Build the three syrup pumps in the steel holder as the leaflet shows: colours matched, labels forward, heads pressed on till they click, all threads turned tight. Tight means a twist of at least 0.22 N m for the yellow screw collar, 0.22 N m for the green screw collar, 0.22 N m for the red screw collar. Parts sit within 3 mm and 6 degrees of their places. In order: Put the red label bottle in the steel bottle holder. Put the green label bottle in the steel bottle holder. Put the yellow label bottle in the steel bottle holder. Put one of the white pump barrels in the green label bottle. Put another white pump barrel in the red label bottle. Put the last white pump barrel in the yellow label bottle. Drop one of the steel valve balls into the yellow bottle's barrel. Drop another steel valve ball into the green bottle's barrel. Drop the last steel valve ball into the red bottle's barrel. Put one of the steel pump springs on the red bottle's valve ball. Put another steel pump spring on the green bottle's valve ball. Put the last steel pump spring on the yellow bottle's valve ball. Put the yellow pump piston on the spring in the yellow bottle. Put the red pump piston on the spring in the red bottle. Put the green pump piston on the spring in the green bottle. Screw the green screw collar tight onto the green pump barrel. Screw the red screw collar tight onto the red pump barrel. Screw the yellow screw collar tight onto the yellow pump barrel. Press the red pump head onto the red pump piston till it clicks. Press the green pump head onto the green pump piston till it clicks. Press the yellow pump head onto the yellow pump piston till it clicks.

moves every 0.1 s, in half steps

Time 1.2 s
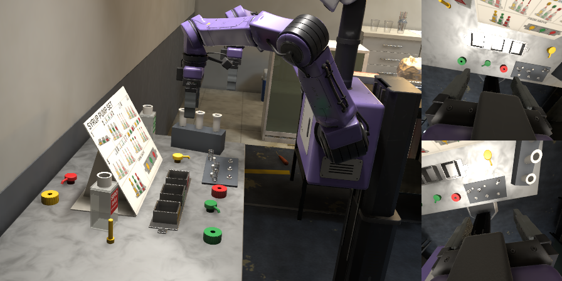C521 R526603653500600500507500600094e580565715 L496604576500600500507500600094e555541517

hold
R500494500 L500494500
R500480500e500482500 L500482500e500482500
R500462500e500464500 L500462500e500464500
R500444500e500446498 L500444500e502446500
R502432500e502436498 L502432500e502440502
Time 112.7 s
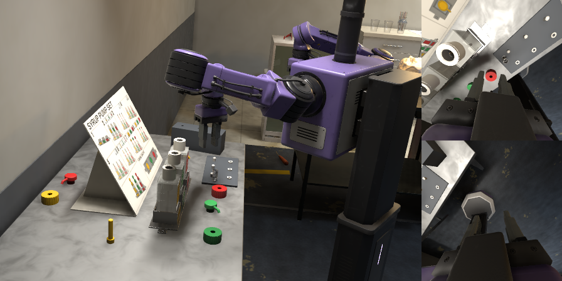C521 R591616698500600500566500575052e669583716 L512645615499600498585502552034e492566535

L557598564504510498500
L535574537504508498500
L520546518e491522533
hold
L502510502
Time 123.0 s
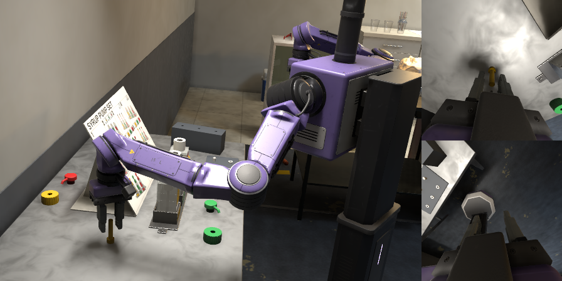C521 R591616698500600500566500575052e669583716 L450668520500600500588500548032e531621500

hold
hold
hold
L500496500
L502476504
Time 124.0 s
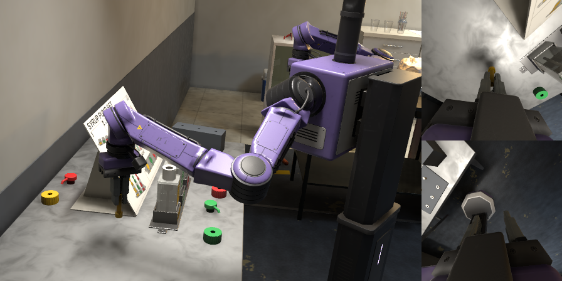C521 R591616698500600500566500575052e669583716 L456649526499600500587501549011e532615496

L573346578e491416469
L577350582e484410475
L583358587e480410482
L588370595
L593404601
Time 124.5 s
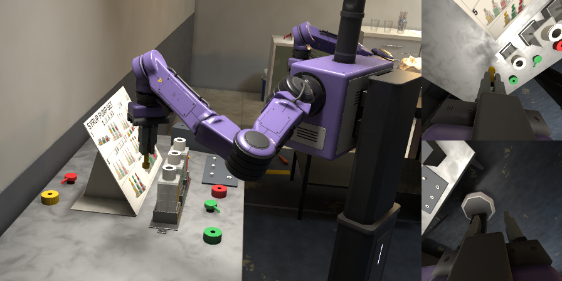C521 R591616698500600500566500575052e669584716 L471621542499600500587501549011e530599491

L592444599
L575490578
L553522554
L529530530
L513526515
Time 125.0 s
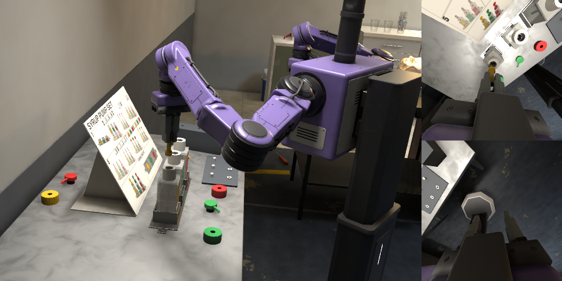C521 R591616698500600500566500575052e669584716 L483619555500600500588500548010e528594491

hold
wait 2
L502500500
hold
hold
L502518498
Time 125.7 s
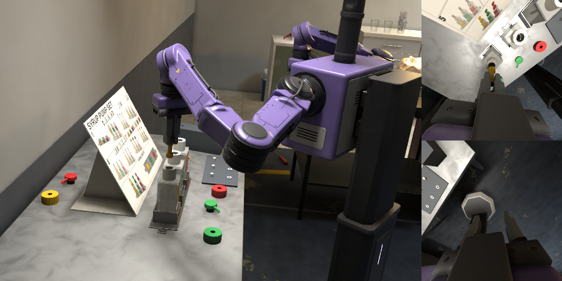C521 R591616698500600500566500575052e669584716 L483621555500600500588500548010e528595491

L504534498
L504548498
L502550498
L500548498e514530501
L500542498
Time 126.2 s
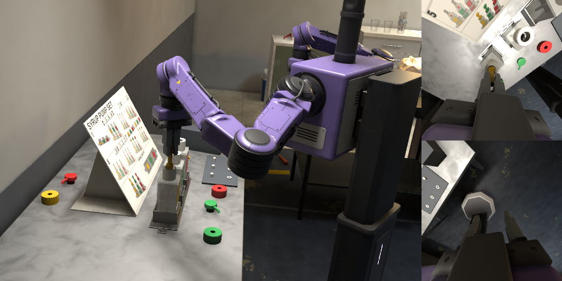C521 R591616698500600500566500575052e669584716 L484629555500600500588500548010e531598490

L500530500
hold
hold
hold
hold
L500500500500500500521
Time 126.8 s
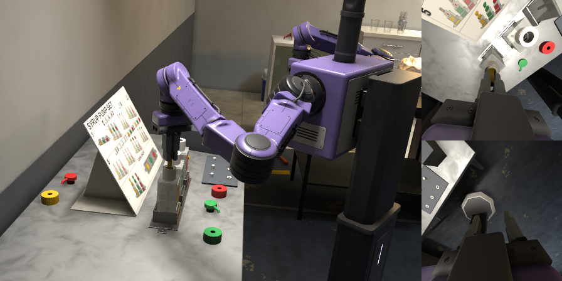C521 R591616698500600500566500575052e669583716 L484632555500600500588500548010e532601490

hold
hold
hold
L500496500
L500478500
L502450502
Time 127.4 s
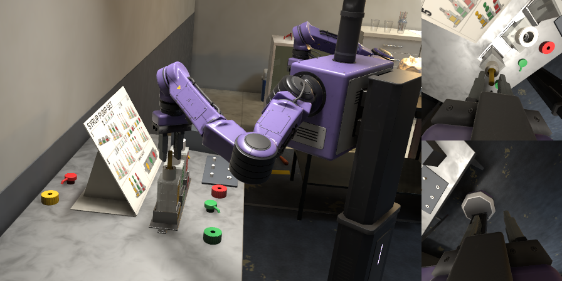C521 R591616698500600500566500575052e669583716 L484632555500600500588500548031e532600490

L507410513
L516380529
L528390550
L535422563
L533476562
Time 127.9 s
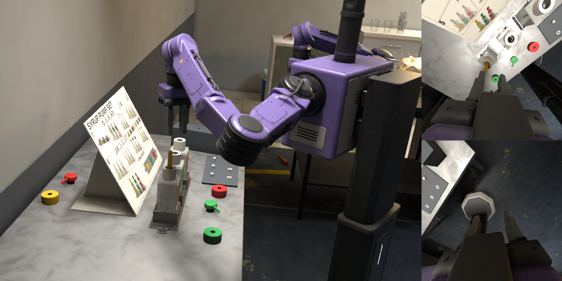C521 R591616698500600500566500575052e669583716 L487613561500600500588500548031e524590492

L526516546
L516528527
L509522511500500500500
hold
hold
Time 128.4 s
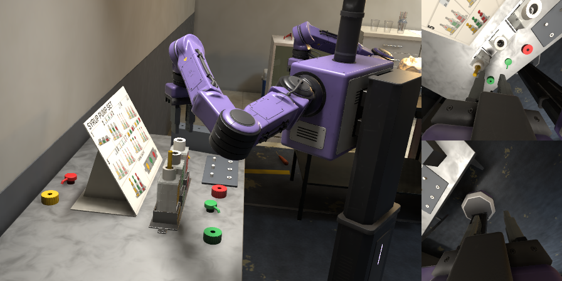C521 R591616698500600500566500575052e669583716 L490616567500600500588500548031e521589494

hold
hold
B501500501
B510500509
B524500524
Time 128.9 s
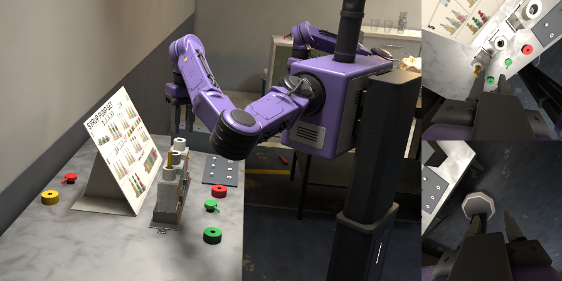C521 R589615699500600500565500576052e668583717 L490616566499600500587500549031e521589494

B536501538
R489504507 B538502542
B528501531
B513500515
B503500509
